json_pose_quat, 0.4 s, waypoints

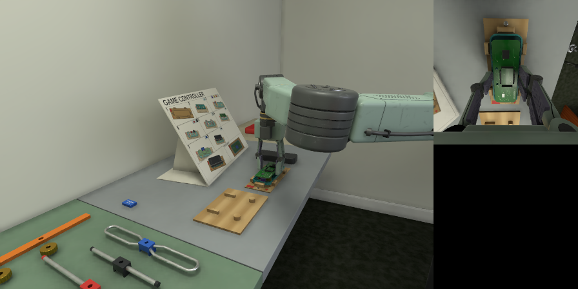R 603 -206 42, 0 0 -100, -92 40 0, 51. Base. Camera 657 561 342, 14 -95 -28, -99 -13 -4
{"arm": {"position": [0.603, -0.206, 0.042], "rotation": [0.001, -0.547, 0.837, 0.001], "gripper": 0.051}, "base": [0.000, 0.000, 0.000]}

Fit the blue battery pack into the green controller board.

{"arm": {"position": [0.603, -0.203, 0.050], "gripper": 0.061}}
